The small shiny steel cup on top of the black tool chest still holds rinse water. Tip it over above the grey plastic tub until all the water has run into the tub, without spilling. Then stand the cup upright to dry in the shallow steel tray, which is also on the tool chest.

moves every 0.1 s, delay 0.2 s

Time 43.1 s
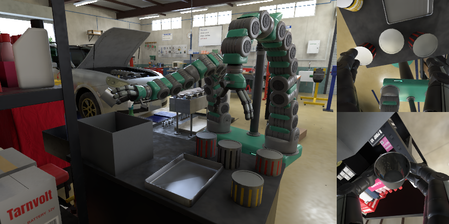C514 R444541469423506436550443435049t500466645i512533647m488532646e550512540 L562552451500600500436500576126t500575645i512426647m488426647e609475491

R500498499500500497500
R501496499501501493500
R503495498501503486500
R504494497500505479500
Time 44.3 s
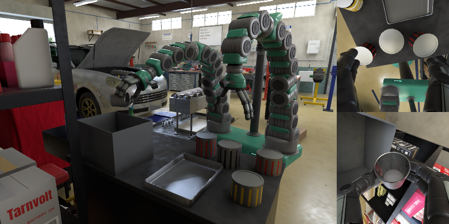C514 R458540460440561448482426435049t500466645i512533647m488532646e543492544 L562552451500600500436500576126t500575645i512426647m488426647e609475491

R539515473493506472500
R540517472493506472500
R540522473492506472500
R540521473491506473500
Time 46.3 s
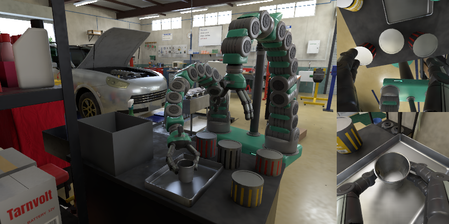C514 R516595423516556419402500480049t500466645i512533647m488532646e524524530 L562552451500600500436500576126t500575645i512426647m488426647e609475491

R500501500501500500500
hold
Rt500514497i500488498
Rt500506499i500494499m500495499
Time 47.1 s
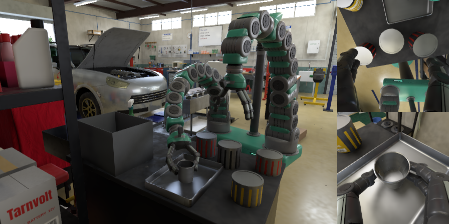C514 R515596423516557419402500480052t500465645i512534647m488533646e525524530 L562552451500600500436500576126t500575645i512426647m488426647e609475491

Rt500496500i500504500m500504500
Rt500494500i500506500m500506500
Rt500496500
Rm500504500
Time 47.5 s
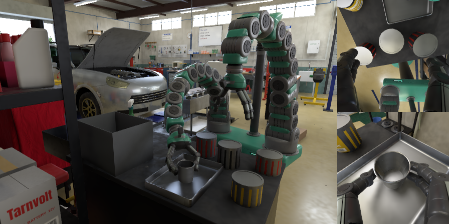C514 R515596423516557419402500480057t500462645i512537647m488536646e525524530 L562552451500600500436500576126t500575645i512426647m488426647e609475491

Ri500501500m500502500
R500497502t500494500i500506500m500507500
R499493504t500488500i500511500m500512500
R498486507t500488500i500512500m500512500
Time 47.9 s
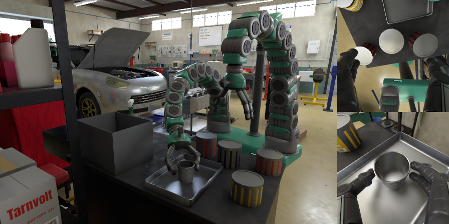C514 R515596423516557419402500480065t500459645i512541647m488540646e525524530 L562552451500600500436500576126t500575645i512426647m488426647e609475491

R498479511
R497470515t500496500m500504500
R496463517
R495458517
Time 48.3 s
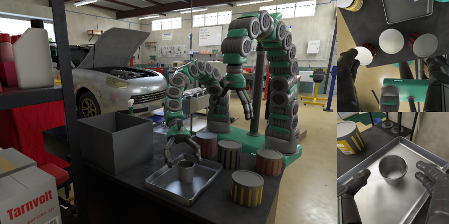C514 R515589427516557419402500480089t500447645i512552647m488552647e525520534 L562552451500600500436500576126t500575645i512426647m488426647e609475491

R496457515
R497465511
R499477506
R499487503
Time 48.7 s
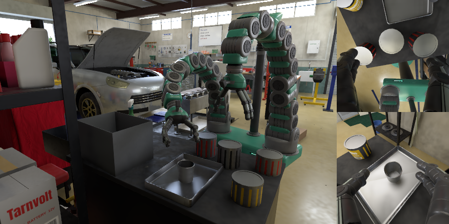C514 R513571434516557419402500481091t500446645i512553647m488553647e527508542 L562552451500600500436500576126t500575645i512426647m488426647e609475491

hold
hold
hold
hold
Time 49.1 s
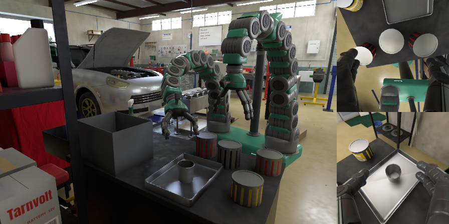C514 R513567435516557419402500481091t500446645i512553647m488553647e528504544 L562552451500600500436500576126t500575645i512426647m488426647e609475491

hold
hold
hold
hold
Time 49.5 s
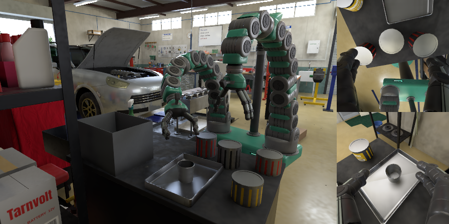C514 R513567435516557419402500480091t500446645i512553647m488553647e528504544 L562552451500600500436500576126t500575645i512426647m488426647e609475491

hold
hold
hold
hold
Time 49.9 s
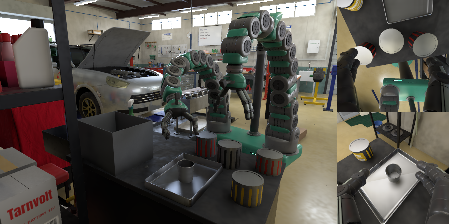C514 R513567435516557419402500480091t500446645i512553647m488553647e528504544 L562552451500600500436500576126t500575645i512426647m488426647e609475491

hold
hold
hold
hold
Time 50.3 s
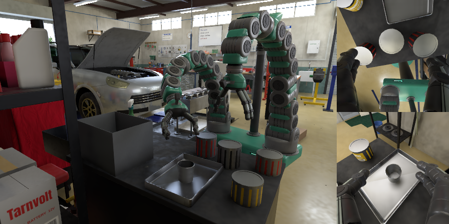C514 R513567435516557419402500480091t500446645i512553647m488553647e528504544 L562552451500600500436500576126t500575645i512426647m488426647e609475491

hold
hold
hold
hold
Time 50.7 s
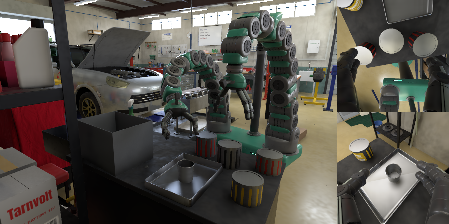C514 R513567435516557419402500480091t500446645i512553647m488553647e528504544 L562552451500600500436500576126t500575645i512426647m488426647e609475491

done
